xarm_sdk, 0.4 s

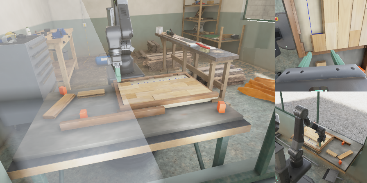R 412 -81 888, 13 0 -99, 99 -1 13, 66. Base. Camera 1297 -157 1226, -88 18 -43, 22 97 -5
arm.set_servo_cartesian([412.3, -81.5, 888.1, 172.3, -0.2, 89.5])
arm.set_gripper_position(507)
base.move(0.0, 0.0, 0.0)

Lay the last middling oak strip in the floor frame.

arm.set_servo_cartesian([411.1, -185.5, 887.3, 177.4, 0.1, 88.6])
arm.set_gripper_position(556)
base.move(-0.2, -0.1, 0.0)
